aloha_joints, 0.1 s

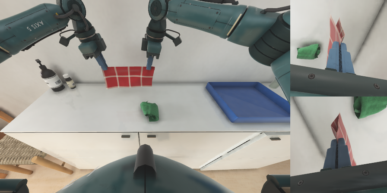R joints 111 15 -94 72 106 -86 148, 540 -17 233, 15 15 -98, -99 1 -15, 2. L joints 104 40 -82 84 -81 96 -45, 536 188 233, 15 -15 -98, 99 0 15, 2. Torso joints 342. Base. Head 0 43. Camera 112 0 439, 73 0 -68, 0 -100 0
[1.807, 0.692, -1.427, 1.464, -1.422, 1.667, -0.778, 0.02, 1.937, 0.258, -1.632, 1.257, 1.846, -1.504, 2.575, 0.02, 0.342, 0.000, 0.000, 0.000, 0.000, 0.750]

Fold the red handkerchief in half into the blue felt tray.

[1.808, 0.691, -1.428, 1.464, -1.423, 1.668, -0.777, 0.04, 1.937, 0.260, -1.632, 1.259, 1.846, -1.504, 2.575, 0.00, 0.342, 0.000, -0.010, 0.000, -0.001, 0.750]
